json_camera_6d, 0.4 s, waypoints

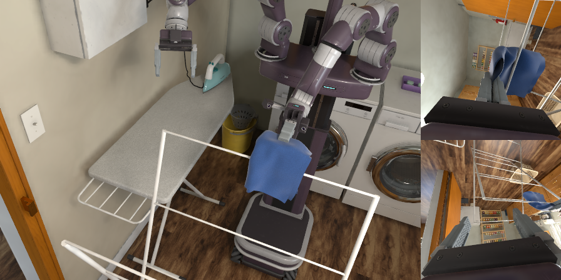R -104 -202 1079, -1 100 -10, 100 2 7, 94. L 196 1 970, -39 55 -74, -6 78 62, 7. Camera 1945, 5 -77 -63
{"right": {"position": [-0.104, -0.202, 1.079], "rotation": [-0.075, 0.098, 0.992, 0.997, 0.019, 0.074], "gripper": 0.094}, "left": {"position": [0.196, 0.001, 0.970], "rotation": [-0.918, -0.286, 0.273, -0.060, 0.783, 0.619], "gripper": 0.007}}

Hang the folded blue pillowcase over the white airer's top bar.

{"right": {"position": [-0.105, -0.202, 1.079], "rotation": [-0.075, 0.098, 0.992, 0.997, 0.019, 0.074], "gripper": 0.094}, "left": {"position": [0.204, 0.019, 1.016], "rotation": [-0.921, -0.284, 0.267, -0.133, 0.873, 0.468], "gripper": 0.007}}
